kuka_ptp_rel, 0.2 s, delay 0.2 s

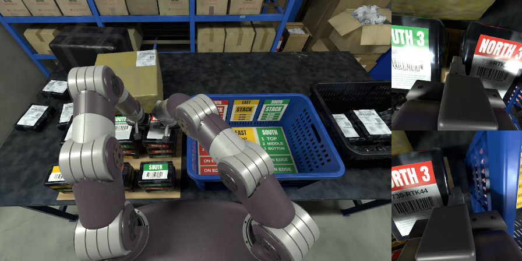R joints -38 60 11 65 -29 41 60, 527 88 162, 28 -19 -94, -3 -98 19, 0. L joints 8 46 14 95 -1 8 -10, 540 259 167, 30 4 -95, -4 -100 -6, 0. Torso joints 805. Base. Head 0 55. Camera 15 2 890, 57 0 -82, 0 -100 0

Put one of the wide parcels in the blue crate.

R: PTP_REL {A1 -0.17, A2 -1.37, A3 0.19, A4 1.06, A5 0.06, A6 0.15, A7 0.08}
L: PTP_REL {A1 -0.12, A2 -1.37, A3 0.05, A4 1.09, A5 -0.28, A6 0.21, A7 0.39}
